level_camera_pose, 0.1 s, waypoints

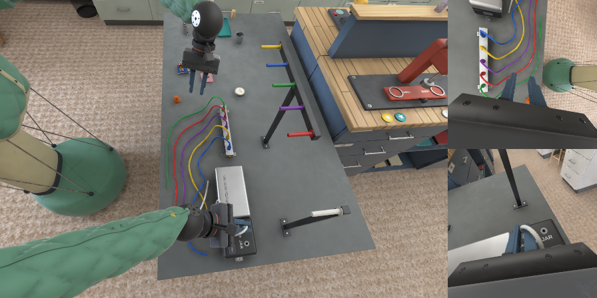R 118 641 63, 82 58 1, 1 0 -100, 8. L -53 524 491, -16 91 -37, -99 -15 5, 25. Camera 742, 7 89 45, 100 -8 0
R529660266582558501501500400008 L487631373484591463401485505025

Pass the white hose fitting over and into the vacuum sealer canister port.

R529662265581558501502500400000 L487631373484592464401485505025
